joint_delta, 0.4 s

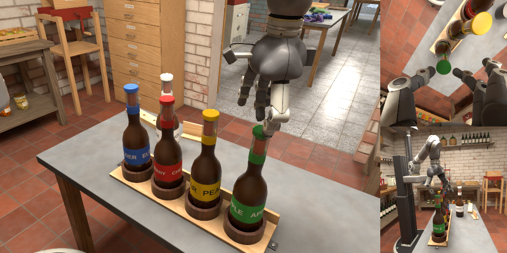R joints 24 54 -49 76 19 81 -138, 467 -519 340, 2 1 -100, 78 63 2, 40, tips 0 -32 173, 30 97 175, 0 32 177, -30 97 175. Torso joints 875. Camera -15 -685 612, 68 51 -52, 61 -79 3

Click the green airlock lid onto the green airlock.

R459423464556452531487525t500486502i500525484m500511502r500526483
